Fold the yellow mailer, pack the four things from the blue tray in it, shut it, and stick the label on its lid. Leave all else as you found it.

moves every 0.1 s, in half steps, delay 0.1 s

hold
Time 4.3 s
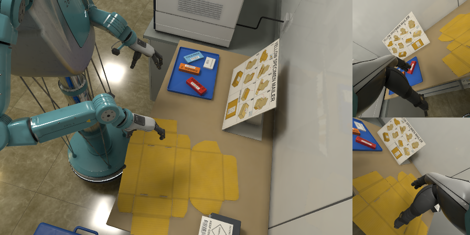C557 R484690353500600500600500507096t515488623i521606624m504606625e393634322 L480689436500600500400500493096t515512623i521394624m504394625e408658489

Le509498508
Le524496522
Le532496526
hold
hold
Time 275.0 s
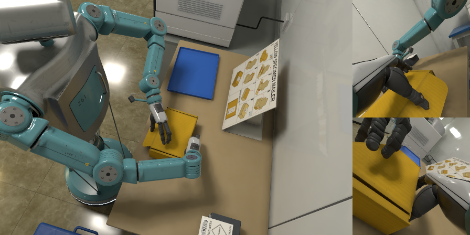C557 R531738362499598520534481592088t515495624i521598625m504599625e457685320 L496723371504587450449545573095t517511623i521402627m504399625e487679484

L492510503502500499500t492490502
L488514504t492490501
Ri502499501 L490514503
L498514501
L508514497497498492500t497497500
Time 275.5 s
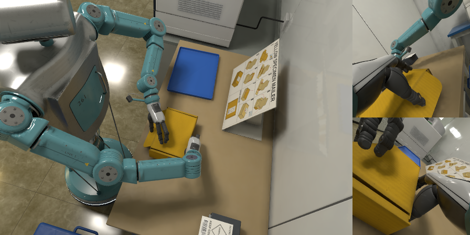C557 R531738362499598520534481592089t515495624i521599626m504599625e457685320 L494724372504587451448543574087t512503625i521402627m504399625e486680485

L518514494497498490500t497499500
L524512492499496488500t497499500
L527508490503494490500
L526502488510494490500
L525496486514494489500t491492501e524482469
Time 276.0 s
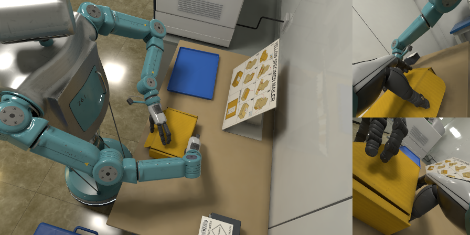C557 R531738362499598520534481592089t515495624i521599626m504599625e457685320 L497725370510589456448543574096t520512623i521402627m504399625e487680481

L525490486516494491500t489490502e529474466
Rt501500500i503499500 L523488490514496492500t488487502
L515492496508498494500t487485503
L512496499t487483503
Lt487482503
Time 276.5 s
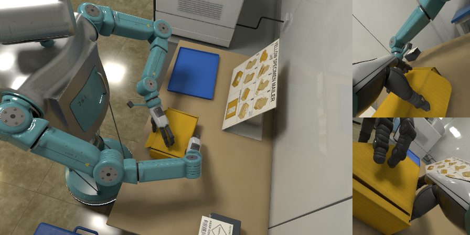C557 R531738361499598520534482592088t514495624i520598625m504599625e457685320 L500723369514593465446537576096t518513623i521402627m504399625e492676476

Ri504499500 Lt487482503
Rt502500500 L506502501496502498500t486481503
L496504505492506503500t486480503
L490508510490508507500t487480502
L486512511490508507500t489482502
L484514509485508506500t492485501
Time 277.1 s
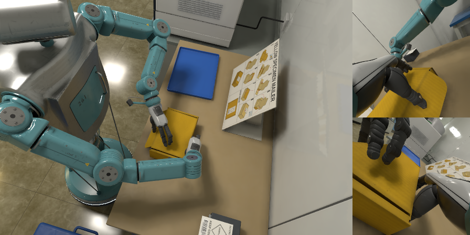C557 R531738361499598520534482592088t515496624i521598625m504599625e457685320 L497724370508592461447537576088t511504625i521402627m504399625e490677480

Rt501499500 L483516510478512507500t495490500
Ri504500500 L484518512472514506500t498493500
L485516514468514504500t500498500
L485518514466514501500t501501500
Ri503499501 L485520514464514499500t502504500
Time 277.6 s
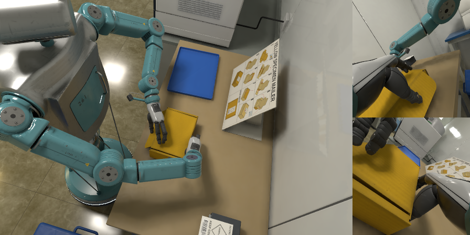C557 R531738362499598520534481592089t515495624i522599625m504599625e457685320 L492725372498583444451548573080t508496626i521402626m504399625e482683488

L487520512466510495500t502506499
L488520514468506487500t501507499
Ri501498500 L492518513474500485500t500507499
Rt499500500 L497514510t500508498
Ri500499500 Lt499506498
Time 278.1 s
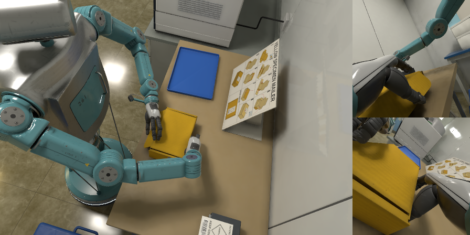C557 R531738362499598520534481592089t516495624i523598626m504599625e457685320 L488729375498564423460570559089t515505625i521401626m504399625e456703493

hold
hold
Ri500499500
Ri500499500
R500500500 L504496499499500498500
Ri499500500 L510488497495500496500t498500500
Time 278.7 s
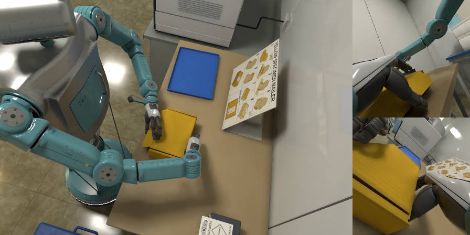C557 R531738362499598520533481592089t515495624i522598625m504599625e457685320 L488729375499563422461571558093t515509623i521401626m504399625e456703492

L518482494495498496500t498499500
L522480493498498497500t497497501
L524478489503498498500t496495501
L526476488508498501500t496493501
Rt501501500i502500501 L526472485514496502500t495491501
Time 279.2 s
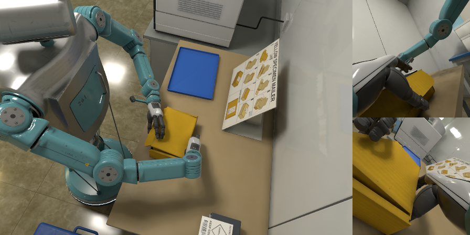C557 R531738362499598520533482592089t514495624i520598625m504599625e457685320 L492725374501562422461572557096t517512623i521401626m504399625e459702492

L525470484517494502500t495491501
L524466482523492500500
Ri502499500 L521466482527488500500i500498499e595408476
L522474483533484498500e585410464
Rt502500500 L525486484537484492500
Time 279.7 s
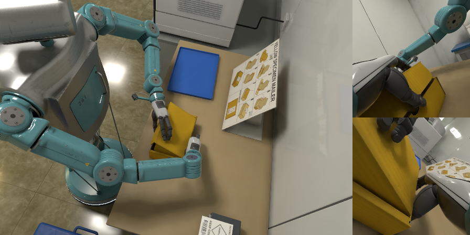C557 R531738362499598520533481593088t514495624i521599626m504599625e457685320 L498718370505575434455560566090t514505624i521401626m504399625e480685489

L526498481539484488500t498497501
L526508481540484490500i500496499
L519510486531488492500i500495498
L510506493516496495500i500496498
Lt500496501i500497498
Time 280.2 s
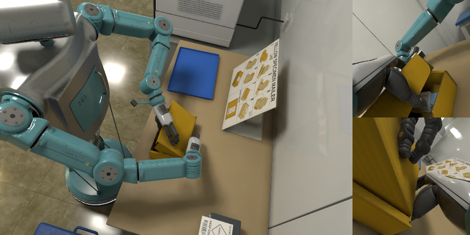C557 R531738362499598520533481593088t515495624i522598626m504599625e457685320 L505718367519591463448541575092t513507624i521400626m504399625e494672475

Li500497498
Ri500501499 Lt501496501i501497497
L498504494506498498500i501496497
Rt502499501 L493506490516494495500
L489506488522494493500i500500501
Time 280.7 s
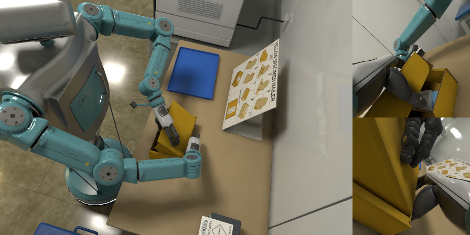C557 R531738362499598520533482593089t515495624i522598625m504599625e457685320 L505719367522593470447537576093t514506624i521396623m504399625e495671471

Ri500501500 L486506491525498494500t501497500e518478451
Rt502502500 L486510491526502498500i500505503e518470451
Rt500503501i499497501m500499500 L490516490530504503500i501508503
Rt500509502i499493502m500497500 L492518493526504505500i501511503m501500500
Rt500514502i499489502m500494500 L496514498518502504500t497497501i502511503m501500500
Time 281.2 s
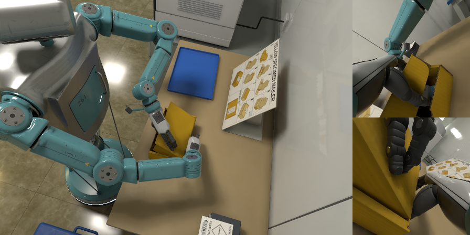C557 R531738362499598520533482593088t515495625i521598625m504599625e457685320 L502720365524596489447523582094t518506624i520394624m503399625e499666461

Rt500514502 Li502508502
Rt500511501i500494500 Lt496497500i502508502
Rt500503500i500499500 Lt495496500i502508502
Rt500497499i500503500m500501500 Li502509502
Rt500492498i501507499m500503500 L497506500506500505500t494496500i503509502
